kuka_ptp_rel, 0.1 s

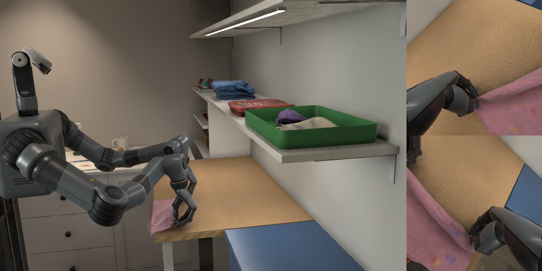R joints 50 37 -58 101 54 -91 69, 522 -47 860, -50 2 -87, 87 -4 -50, 0, tips 17 44 121, 24 57 124, 6 57 124, -13 52 121. L joints 33 31 -27 92 40 -100 31, 568 201 861, -51 3 -86, -86 5 51, 0, tips 18 -47 121, 25 -63 123, 6 -55 126, -13 -56 121. Torso joints 658. Base. Camera 399 -1322 1463, 18 96 -22, 98 -19 -4

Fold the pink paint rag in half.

R: PTP_REL {A1 0.00, A2 0.02, A3 0.18, A4 -0.12, A5 0.15, A6 0.12, A7 -0.18}
L: PTP_REL {A1 0.12, A2 -0.04, A3 -0.02, A4 -0.08, A5 0.01, A6 -0.04, A7 0.02}
